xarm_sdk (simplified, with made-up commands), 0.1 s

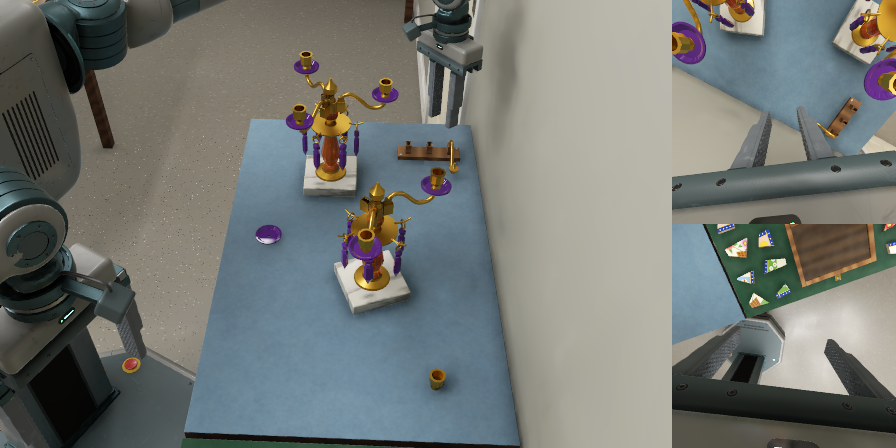R 478 -210 1180, 0 0 -100, 0 -100 0, 128. L 525 649 1013, 6 -6 -100, -90 44 -9, 40. Base. Camera 893 -414 1821, -35 61 -71, 87 50 0
right.set_servo_cartesian([477.6, -210.3, 1179.7, 180.0, 0.1, 0.0])
right.set_gripper_position(850)
left.set_servo_cartesian([525.0, 649.0, 1013.2, -175.1, -1.6, -116.2])
left.set_gripper_position(263)
base.move(0.0, 0.0, 0.0)

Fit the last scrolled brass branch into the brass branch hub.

right.set_servo_cartesian([477.8, -210.4, 1179.6, 180.0, 0.2, 0.0])
left.set_servo_cartesian([512.1, 716.1, 966.4, -174.0, -0.6, -90.9])
